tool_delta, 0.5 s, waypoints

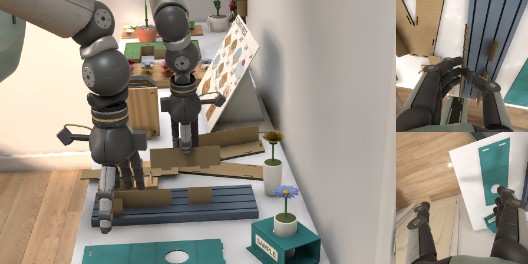R -155 546 1003, 0 100 0, 15 0 99, 126, tips 0 -75 145, 23 74 147, 0 74 147, -23 74 147. L -48 637 1429, 0 99 14, 5 14 -99, 0, tips 0 8 144, 23 -7 146, 0 -7 146, -23 -7 146. Camera 771, -1 39 92, 100 3 0

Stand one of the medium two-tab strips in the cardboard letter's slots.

R500500500500500500500 L622358522501504532500t500480489i500512495m500512495r500511495
